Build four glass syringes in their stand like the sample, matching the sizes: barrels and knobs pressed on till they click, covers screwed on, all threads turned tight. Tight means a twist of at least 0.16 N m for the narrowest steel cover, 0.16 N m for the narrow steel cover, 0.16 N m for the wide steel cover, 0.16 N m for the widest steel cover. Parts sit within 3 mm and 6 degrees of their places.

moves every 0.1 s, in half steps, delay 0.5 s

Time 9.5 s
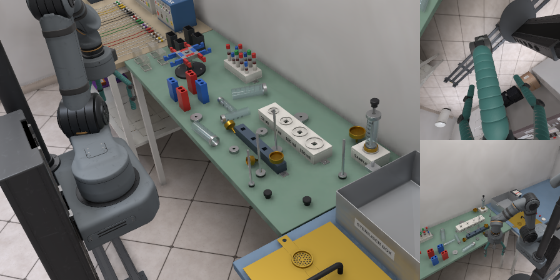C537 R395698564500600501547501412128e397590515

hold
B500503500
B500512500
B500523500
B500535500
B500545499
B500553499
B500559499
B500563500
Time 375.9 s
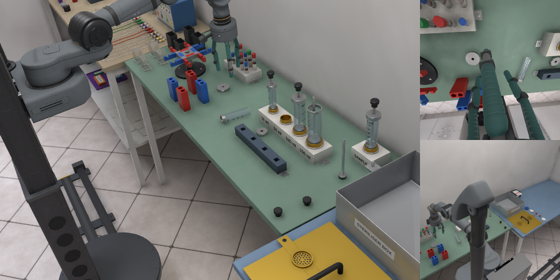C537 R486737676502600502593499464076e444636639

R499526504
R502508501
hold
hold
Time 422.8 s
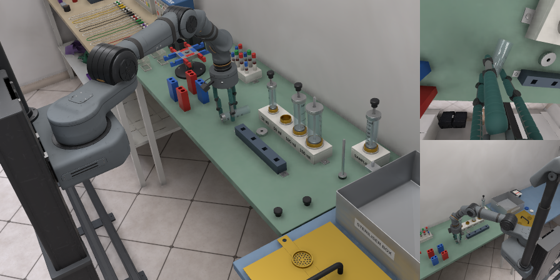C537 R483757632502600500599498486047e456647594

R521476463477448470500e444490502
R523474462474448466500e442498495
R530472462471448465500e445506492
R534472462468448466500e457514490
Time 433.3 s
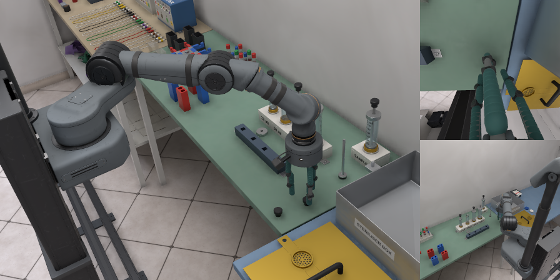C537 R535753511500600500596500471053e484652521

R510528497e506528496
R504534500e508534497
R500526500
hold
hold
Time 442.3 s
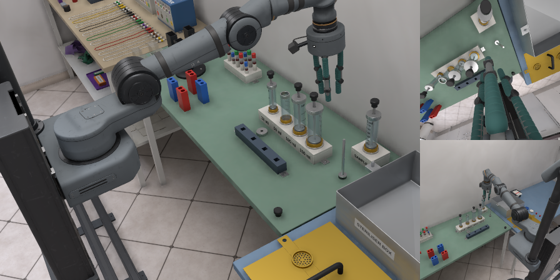C537 R561695550507600498568494427039e499630534

hold
hold
hold
hold
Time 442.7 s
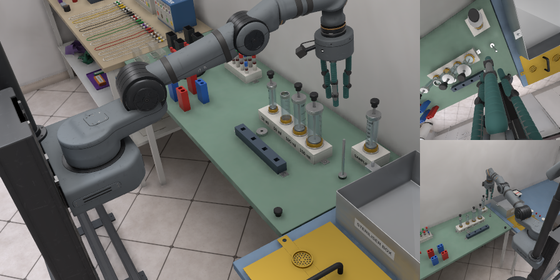C537 R563695546507600499568494427039e503630526

hold
hold
R506522485502516501500
R509544471506532502500
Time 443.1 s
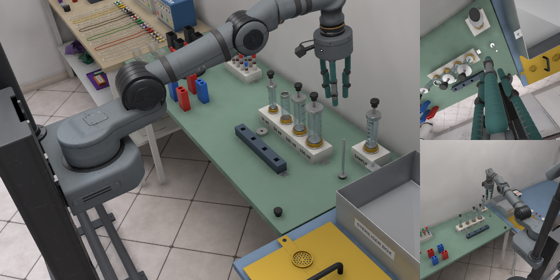C537 R563695546507600498568494427039e503630526

R512560464507542503500
R514566465508546501500
R513568466508544501500
R510562474507538503500e510532474
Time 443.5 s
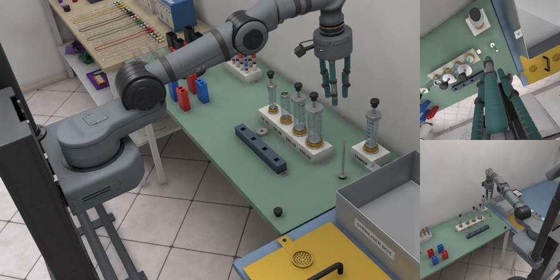C537 R563696545507600499565494424039e503631526

R508556484506528502500e507528481
R505548493504518501500e505532493
R502526501
R501508503
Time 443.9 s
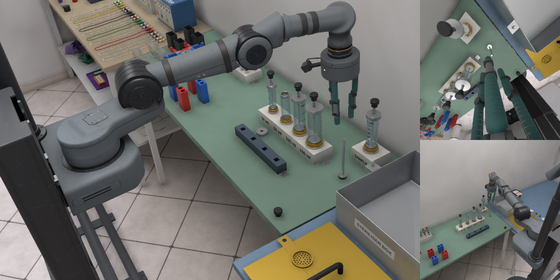C537 R566709538505600502541500409039e505638522

R501500503
hold
R501502498
R502516501
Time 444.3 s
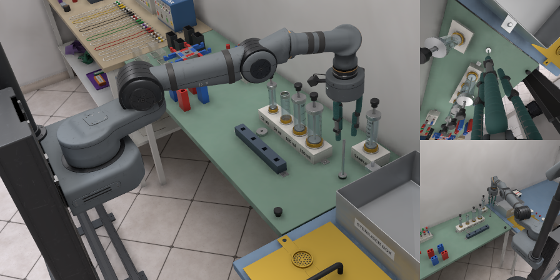C537 R567720535503600505523504403039e507645518

R502530501
R502536501e503508503
R504532501e503508497
R501532503e503514497
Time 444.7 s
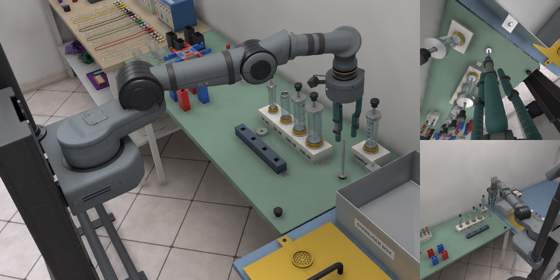C537 R567720535504600505523504403039e507646518

R502530501
R502516501
R502506501
hold
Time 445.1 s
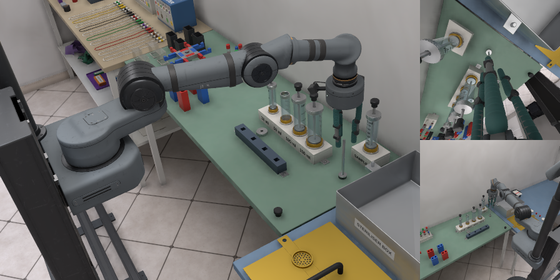C537 R568727536504600505523504403039e508649518

hold
R500500500500502500461
hold
hold
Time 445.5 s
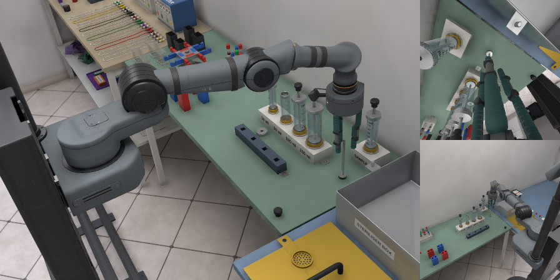C537 R568731536504600505523504403039e508651517

hold
hold
hold
hold
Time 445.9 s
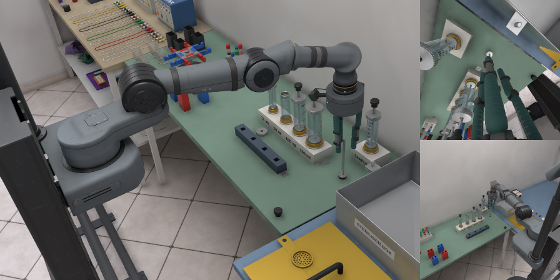C537 R568731536504600505522504403036e508651517

hold
hold
hold
hold
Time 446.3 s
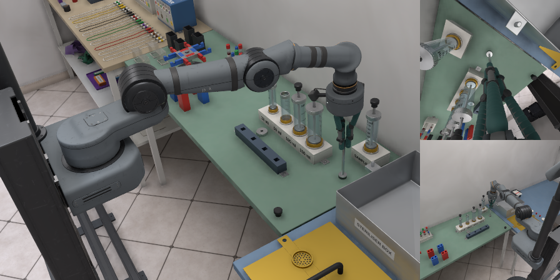C537 R568731536504600505522504403008e508651517

hold
R500476500
R498454499
R483446495
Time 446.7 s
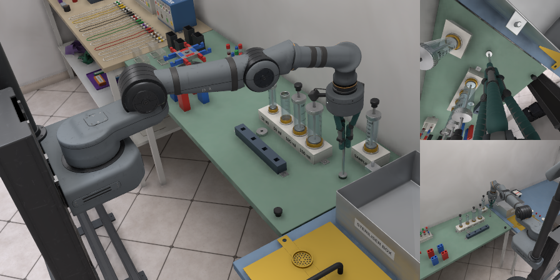C537 R568731536504600505522504403007e508651517

R465450491e463430518
R451452487e449426516
R440452483
R439458480
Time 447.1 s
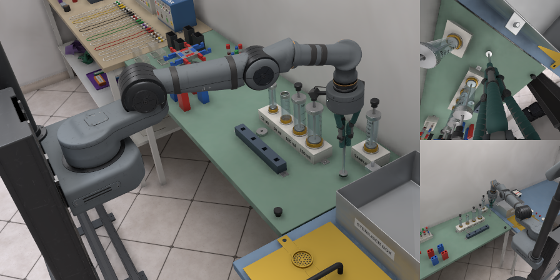C537 R568728536504600505522504403007e508650518

R445464483
R453472484
R458478486
R469486490
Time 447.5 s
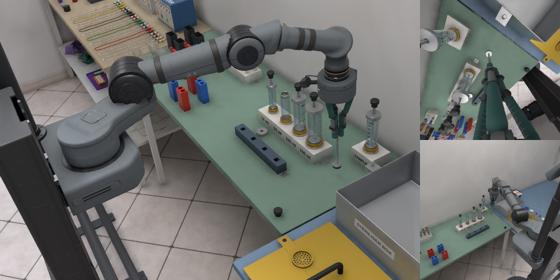C537 R561717533505600505522504403007e501637520

hold
hold
hold
R501500498
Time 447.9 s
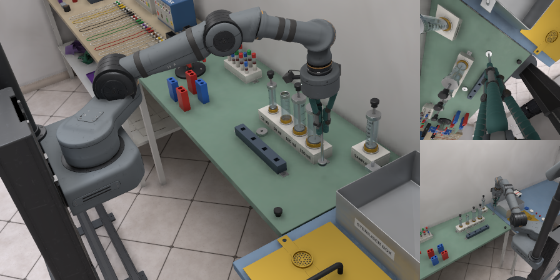C537 R549710529505600505522504403006e489626521

B500503500
B500513500
B500527500
B501540499
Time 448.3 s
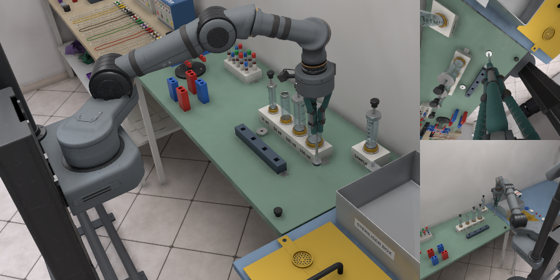C537 R547709528504600504522504403006e486623521

B501550499
B500557499
B500562499
B501562499
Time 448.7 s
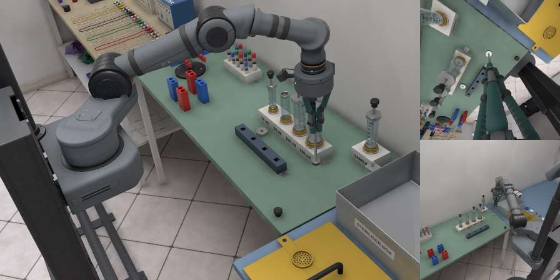C537 R545709530504600505522504403006e485623522

B501558499
B500551499
B500542500
B500531500
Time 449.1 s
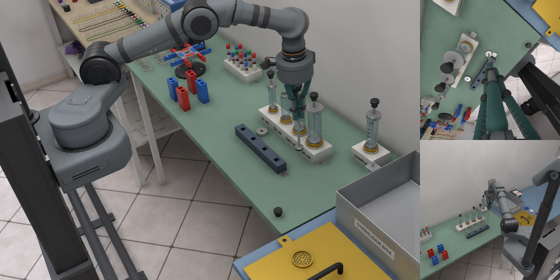C537 R535709551504600505522504403006e476623540

B500517500
hold
hold
hold
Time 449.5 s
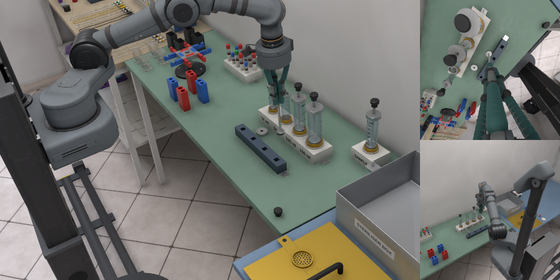C537 R522709574504600504522503402006e462623567

hold
hold
hold
hold
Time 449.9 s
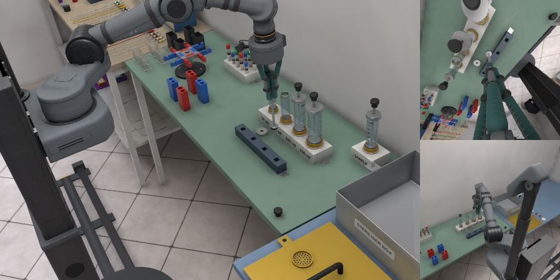C537 R520709578504600504522503402006e460623571

hold
R510470519503486499500
R520440542503470497500
R531420559506458496500
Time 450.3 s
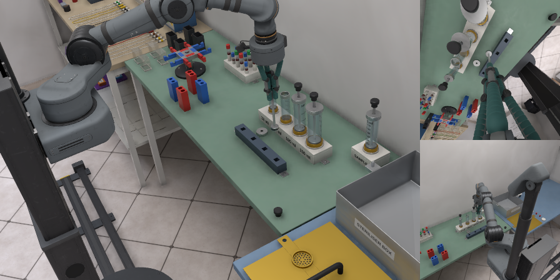C537 R521709577504600504522503402006e460623570

R535414565507454494500
R537420566507456494500
R534440563507460494500
R527486547506470496500
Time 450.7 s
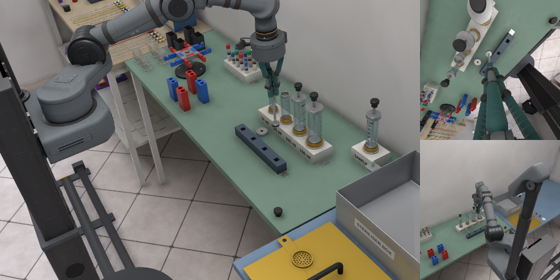C537 R522704580504600506529504404007e461622570

R516524530505482498500
R507526516503492497500
R502510507
hold
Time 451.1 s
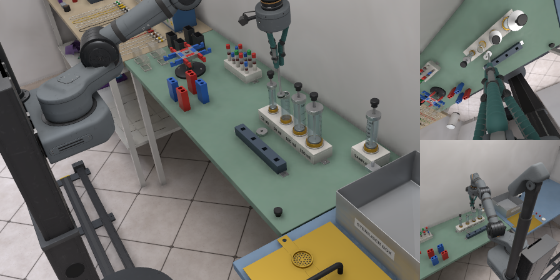C537 R528687594505599511558506419006e466616573

R501500498500500500500
R501500498
R500502500
R500508500503500499500
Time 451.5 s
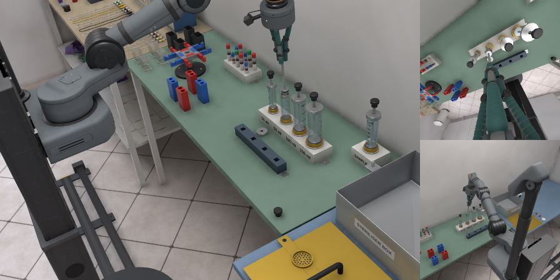C537 R531690600506599514568506427006e470619575

R500514500504500500500
R499512497
R499508497502500501500
R498504495
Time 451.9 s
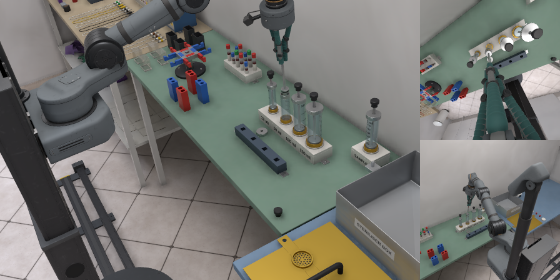C537 R531690599506599514568507427007e470619574

R498504495
R498502495
R498504495
R500508500497500501500
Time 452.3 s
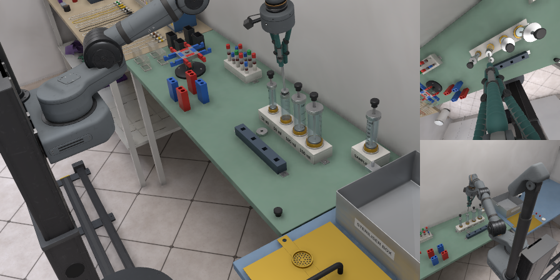C537 R531692599506599516568508427007e470620574

R500512504495500502500
R502508505
hold
hold
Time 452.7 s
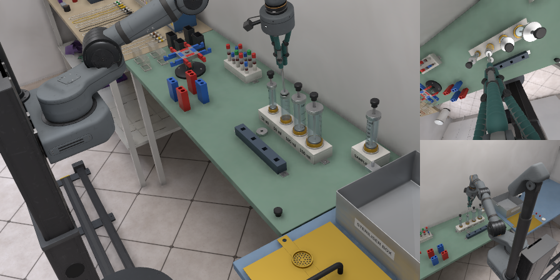C537 R531693598506598517568508427006e469620573

hold
hold
R505508509495500502500
R509518516487500506500
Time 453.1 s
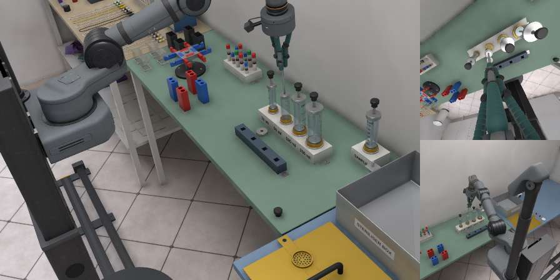C537 R531695599505599514568507427006e470621574

R508528518485498505500
R505534515489500502500
R501542509494500500500
R500550504
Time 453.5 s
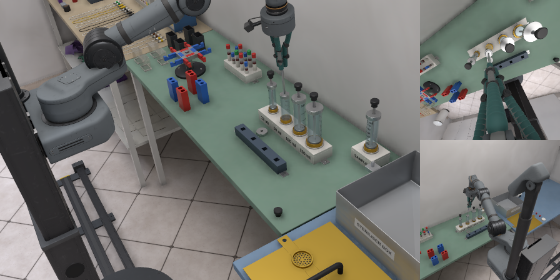C537 R531695599505599514568507427007e470621574

R501556503497500501500
R504558501e507548505
R504558501499500502500
R502554501
